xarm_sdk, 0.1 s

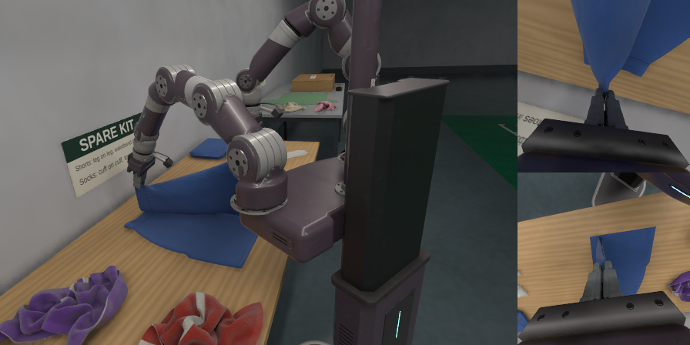R 313 16 1069, 0 0 -100, -61 79 0, 7. L 650 280 940, 42 13 -90, -57 81 -15, 8. Base. Camera -472 592 1401, 74 -56 -38, -62 -78 -5
right.set_servo_cartesian([313.4, 16.2, 1068.7, -179.9, 0.2, -142.1])
right.set_gripper_position(67)
left.set_servo_cartesian([650.2, 279.9, 940.2, -170.8, 24.3, -141.3])
left.set_gripper_position(76)
base.move(0.0, 0.0, 0.0)

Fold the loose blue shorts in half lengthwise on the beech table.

right.set_servo_cartesian([322.4, 4.5, 1069.0, -179.8, 0.2, -142.1])
left.set_servo_cartesian([659.2, 268.2, 940.0, -170.7, 24.3, -141.3])
left.set_gripper_position(40)
base.move(-8.1, 10.4, 0.0)
